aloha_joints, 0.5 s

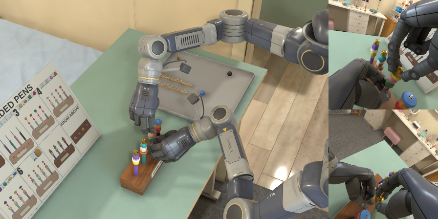R joints 33 80 -80 71 106 -73 -52, 543 -86 158, 0 0 -100, 9 100 0, 9, tips 15 34 125, 24 58 126, 6 59 126, -10 40 66, -21 39 59. L joints -14 38 -61 78 -30 -94 151, 538 -81 86, 74 -35 -58, -43 -90 0, 6, tips 15 -37 124, 21 -58 125, 4 -58 126, -12 -53 122, -27 -54 109. Torso joints 628. Base. Camera 393 808 1111, 9 -71 -70, -99 -12 0
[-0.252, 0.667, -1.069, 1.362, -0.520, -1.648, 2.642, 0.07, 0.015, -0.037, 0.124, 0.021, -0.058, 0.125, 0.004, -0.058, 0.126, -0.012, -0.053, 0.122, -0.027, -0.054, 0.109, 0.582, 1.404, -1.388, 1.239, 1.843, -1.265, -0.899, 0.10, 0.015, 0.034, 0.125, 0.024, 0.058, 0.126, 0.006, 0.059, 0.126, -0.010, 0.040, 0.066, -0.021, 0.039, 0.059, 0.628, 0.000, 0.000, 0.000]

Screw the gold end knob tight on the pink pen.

[-0.251, 0.667, -1.069, 1.362, -0.521, -1.647, 2.642, 0.00, 0.017, -0.049, 0.120, 0.020, -0.049, 0.121, 0.004, -0.055, 0.124, -0.012, -0.053, 0.122, -0.027, -0.055, 0.109, 0.681, 1.427, -1.465, 1.471, 1.607, -1.042, -0.324, 0.00, 0.016, 0.041, 0.123, 0.024, 0.052, 0.125, 0.006, 0.054, 0.124, -0.010, 0.040, 0.064, -0.021, 0.039, 0.057, 0.627, 0.000, 0.000, 0.000]
